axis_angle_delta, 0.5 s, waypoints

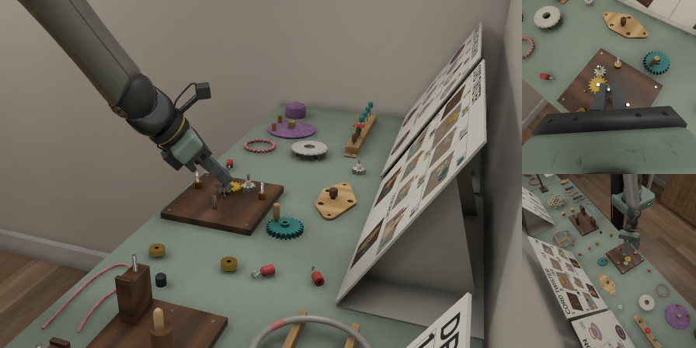R 454 -392 841, 42 -52 -74, -77 -64 0, 9. Camera -370 -765 1260, 85 31 -42, 34 -94 0

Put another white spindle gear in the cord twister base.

position: 0.0 -0.1 -0.5; rotation: 0.19 -0.86 -0.47 0.2; gripper: 0.4
